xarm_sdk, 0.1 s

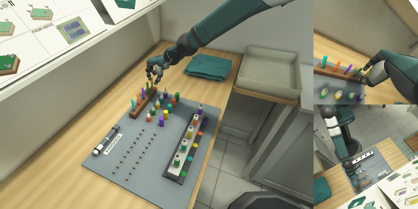R 775 -90 931, 16 9 -98, 94 -30 12, 11, tips 15 28 124, 15 66 125, 7 43 74. Camera 434 451 1383, 38 -62 -68, -87 -49 -4
arm.set_servo_cartesian([775.5, -89.5, 930.6, 172.9, -7.8, 73.2])
arm.set_gripper_position(98)
arm.move_thumb(14.8, 28.5, 124.1)
arm.move_index(15.2, 65.6, 125.3)
arm.move_middle(6.7, 43.4, 74.2)

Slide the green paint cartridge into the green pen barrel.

arm.set_servo_cartesian([799.1, -92.5, 930.2, 176.3, -2.5, 78.9])
arm.set_gripper_position(100)
arm.move_thumb(14.7, 28.3, 124.1)
arm.move_index(15.0, 65.4, 125.2)
arm.move_middle(6.6, 44.1, 73.6)
